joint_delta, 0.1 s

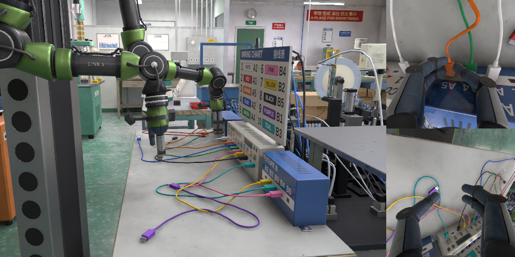R joints -19 -25 113 -10 -83 -91, 278 -99 124, -12 48 -87, -36 79 49, 42, tips 0 -30 145, 12 29 147, -12 29 146. L joints 31 2 78 -27 -67 -105, 416 443 58, 8 -18 -98, -10 98 -19, 8, tips 0 12 143, 12 -13 146, -12 -14 146. Torso joints 816. Base. Camera 497 -982 383, -13 97 -22, 99 13 0

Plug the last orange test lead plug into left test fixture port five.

R500502498500498500501t500500500i500500500m500500500 L497512488498506508492t500476486i500521490m500523490 B500500500
